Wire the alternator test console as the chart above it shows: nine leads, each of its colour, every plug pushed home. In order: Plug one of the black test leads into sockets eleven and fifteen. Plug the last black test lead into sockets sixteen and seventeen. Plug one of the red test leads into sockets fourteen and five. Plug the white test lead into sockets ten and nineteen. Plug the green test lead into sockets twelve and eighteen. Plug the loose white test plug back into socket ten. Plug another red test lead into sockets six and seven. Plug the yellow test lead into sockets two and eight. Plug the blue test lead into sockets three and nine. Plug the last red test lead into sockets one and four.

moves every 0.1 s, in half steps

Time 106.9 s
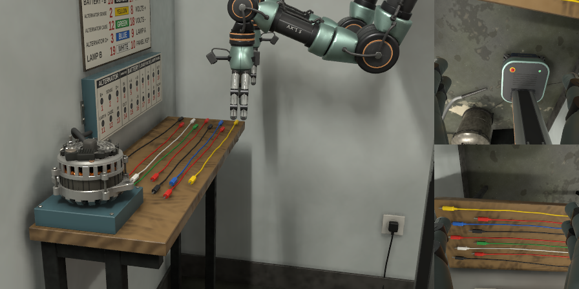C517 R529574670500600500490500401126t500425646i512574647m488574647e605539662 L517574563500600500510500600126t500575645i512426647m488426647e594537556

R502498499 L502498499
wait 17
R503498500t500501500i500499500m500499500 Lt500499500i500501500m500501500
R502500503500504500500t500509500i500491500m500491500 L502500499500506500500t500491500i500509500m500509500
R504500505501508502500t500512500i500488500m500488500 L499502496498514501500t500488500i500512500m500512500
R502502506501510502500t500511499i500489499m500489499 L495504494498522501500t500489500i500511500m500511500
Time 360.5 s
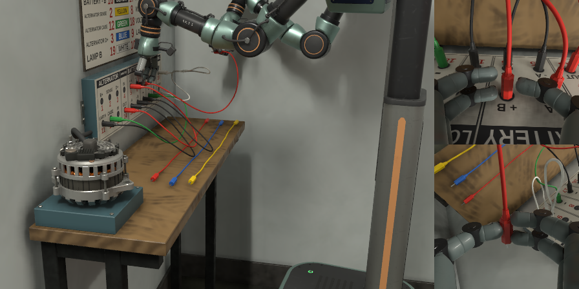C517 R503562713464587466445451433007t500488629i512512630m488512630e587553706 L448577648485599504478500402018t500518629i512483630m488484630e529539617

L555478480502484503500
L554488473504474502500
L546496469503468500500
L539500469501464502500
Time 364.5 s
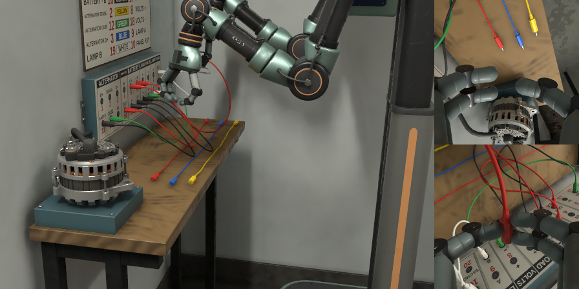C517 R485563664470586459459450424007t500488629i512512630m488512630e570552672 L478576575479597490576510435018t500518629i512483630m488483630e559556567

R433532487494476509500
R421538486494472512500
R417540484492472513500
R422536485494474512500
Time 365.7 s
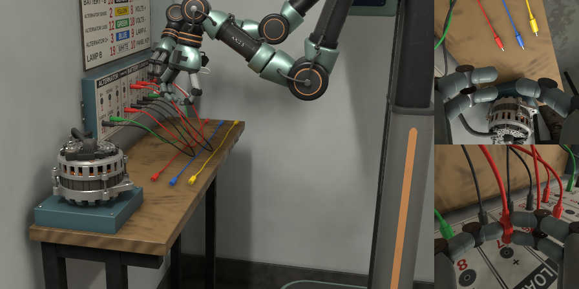C517 R455578659474580445486441420007t500488629i512512630m488512630e549537678 L478576575479597490576510435018t500518629i512483630m488483630e559556567

hold
hold
R497498502501504502500
R491498504502506503500
R490500503
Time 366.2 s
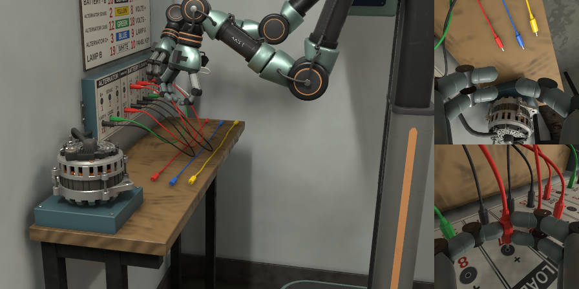C517 R453578659472580447485441420007t500488629i512512630m488512630e548537678 L478576575479597490576510435018t500518629i512483630m488483630e559556567

R490502500
R491500501
R492496503
hold
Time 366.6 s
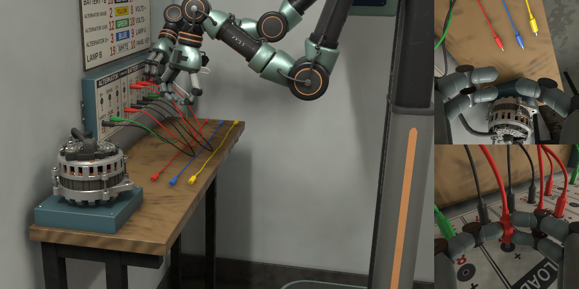C517 R452578659472580447485442420007t500488629i512512630m488512630e547536679 L478575575479597490576510435018t500518629i512483630m488483630e559556567

R497498502
hold
R498498501
R498498501
R490498503
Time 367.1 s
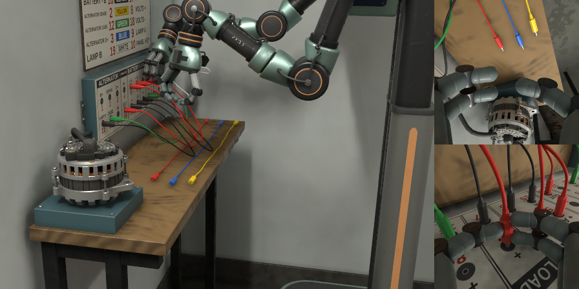C517 R451578660472580447485442420007t500488629i512512630m488512630e546535679 L478576575479597490576510435018t500518629i512483630m488483630e559556567

R484496505499502498500
R479496505
R476496508
hold
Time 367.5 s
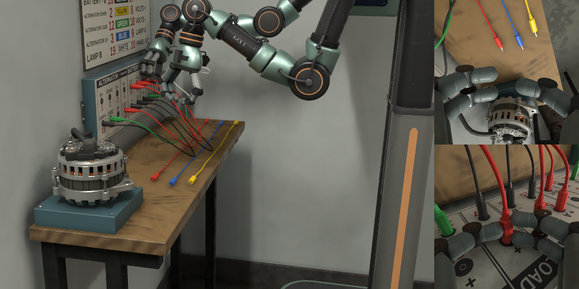C517 R449578660472580447483441421006t500488629i512512630m488512630e543532680 L478575575479597490576510435018t500518629i512483630m488483630e559556567

hold
R495498504
R501498502
R503498500
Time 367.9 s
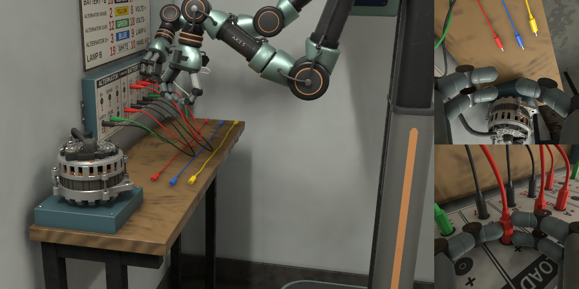C517 R449578660472580447484441421007t500488629i512512630m488512630e544532680 L478575575479597490576510435018t500518629i512483630m488483630e559556567

R504498499
hold
hold
Rt500512492i500490495m500489494 L506506498500496500500
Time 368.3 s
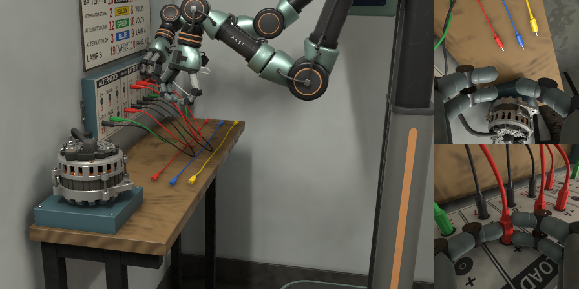C517 R449578660472580447484441421007t500488629i512512630m488512630e544533680 L478576575479597490576510435018t500518629i512483630m488483630e559556567

Rt500504497i500496498m500496498 L508516497500492500500
Rt500499500i500501500m500501500 L509524496502490499500
R500500500t500498500i500502500m500502500 L511530495502488499500
R500500500t500497500i500503500m500503500 L513536491502486499500
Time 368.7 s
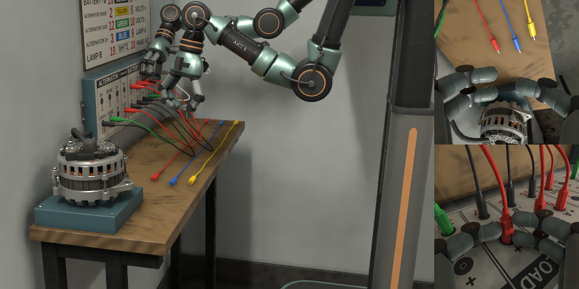C517 R449578660472580447483441421010t500486629i512514631m488513631e544533680 L479580574481598490580510441018t500518629i512483630m488483630e561557566

R503498500t500496500i500503500m500504500 L515540489502484499500
R520488503 L516542491502484499500
R539476509501502502500 L514542492502484499500
R555466522502510499500 L517544493502482499500
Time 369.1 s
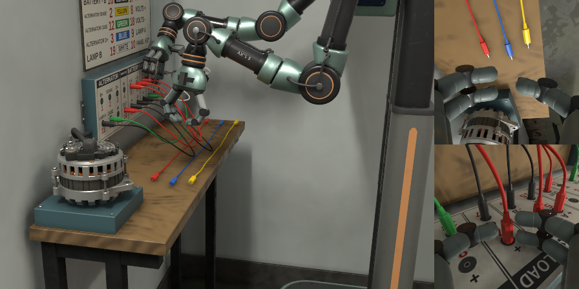C517 R452576661471580447483442421017t500483629i512516631m488517631e548537679 L482590572483598488586509451018t500518629i512483630m488483630e566558564

R562460537504518495500 L519542491502482499500
R555458552506526491500 L519542491502482499500
R550456562506534488500 L515544489502482499500
R544456564506536488500t500499501 L513542491502484499500
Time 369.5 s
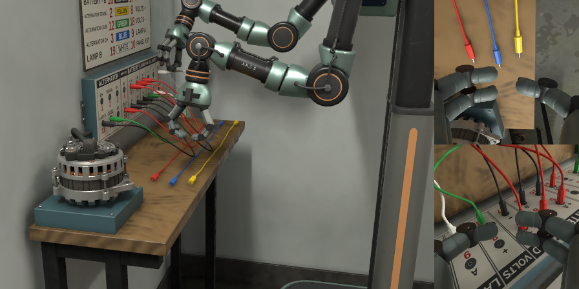C517 R463568671467583456466446423017t500482629i512517631m488517631e557544682 L485599570486598487592509463018t500518629i512483630m488483630e570559562

R544456567506536488500 L512540493500484497500
R544460564506536488500 L512536493502486499500
R548466562508536487500 L511530495502488499500
R548476556508536487500 L511524495502490499500
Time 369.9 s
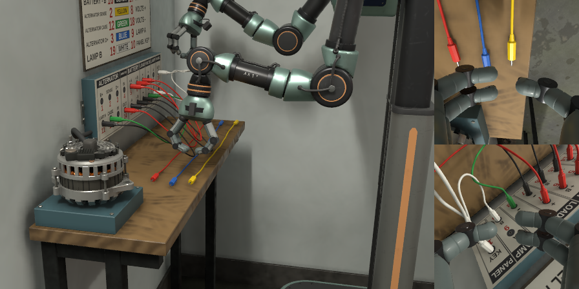C517 R472560685464588469442453433018t500481630i512517631m488517631e562546688 L487607569489598487596507473018t500518629i512483630m488483630e571559560

R550486558508538487500 L509522496502490499500
R551502552506536488500 L506516495
R553514548508536487500 L505510496500496500500
R555530542508536487500 L503504498
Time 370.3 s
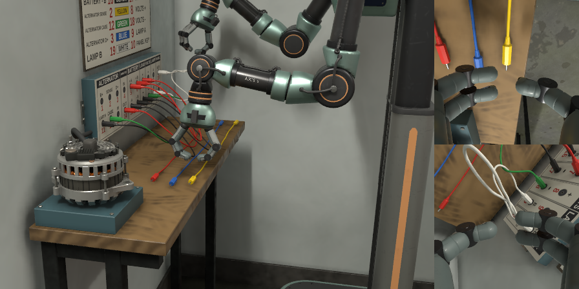C517 R481559695465592482425461447018t500481630i512517631m488517631e568549694 L488611568490599487597507477018t500518629i512483630m488483630e572559559

R558544539508536487500 L503502498500498500500
R559562534506536488500
R561576530507536485500 L502498499
R563584528507536485500
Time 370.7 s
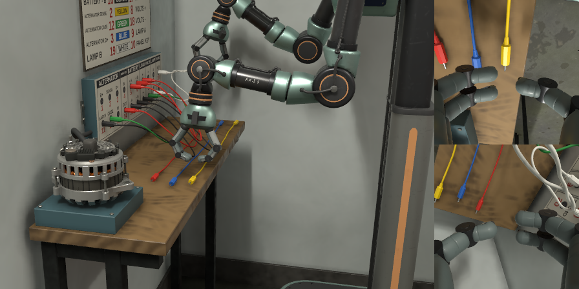C517 R493570704471596495410471468018t500481630i512517631m488517631e581553695 L489611568490599487597507478018t500518629i512483630m488483630e572559559

R562584527508536487500
R564590527508536487500
R563590526508536487500
R562586527508536487500
